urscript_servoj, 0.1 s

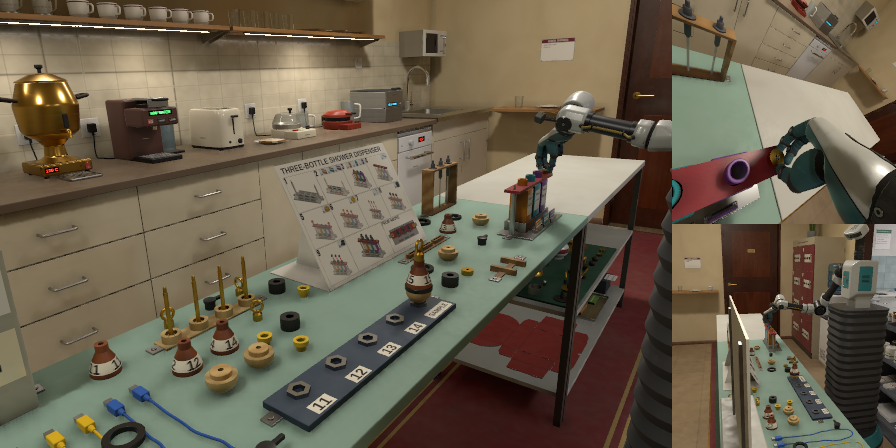R joints 17 24 83 -2 -73 43, 505 -466 148, 0 0 -100, 71 -70 0, 8, tips 11 38 123, 24 67 125, 6 54 121, -10 43 56, -22 42 51. Torso joints 459. Base. Camera 66 1138 459, 60 -74 -29, -78 -62 -3
servoj([0.2939, 0.4182, 1.4537, -0.0312, -1.2712, 0.7501])
rq_move(234)
set_thumb([0.011, 0.038, 0.123])
set_index([0.024, 0.067, 0.125])
set_middle([0.006, 0.054, 0.121])
set_ring([-0.010, 0.043, 0.056])
set_little([-0.022, 0.042, 0.051])
set_torso([0.459])
set_base([0.000, 0.000, 0.0000])

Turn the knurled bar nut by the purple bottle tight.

servoj([0.3455, 0.3593, 1.3985, -0.1623, -1.3400, 0.8987])
rq_move(255)
set_thumb([0.028, 0.065, 0.109])
set_index([0.021, 0.046, 0.117])
set_middle([0.006, 0.056, 0.122])
set_ring([-0.010, 0.044, 0.056])
set_little([-0.021, 0.042, 0.051])
set_base([0.000, 0.000, -0.0001])
